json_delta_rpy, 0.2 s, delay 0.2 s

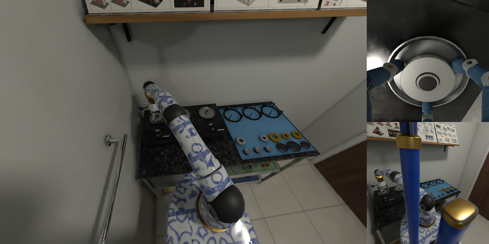R 655 252 98, 1 -1 -100, 97 -25 1, 77, tips 0 -47 146, 40 23 147, -40 22 147. Base. Camera 17 141 761, 64 -9 -76, -13 -99 0

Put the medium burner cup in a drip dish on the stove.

{"arm": {"position": {"x": -6.8, "y": -19.0, "z": 17.8}, "thumb": {"thumb_x": 0.0, "thumb_y": 3.4, "thumb_z": 0.0}, "index": {"index_x": -3.7, "index_y": -2.4, "index_z": 0.0}, "middle": {"middle_x": 2.9, "middle_y": -1.2, "middle_z": 0.0}}}
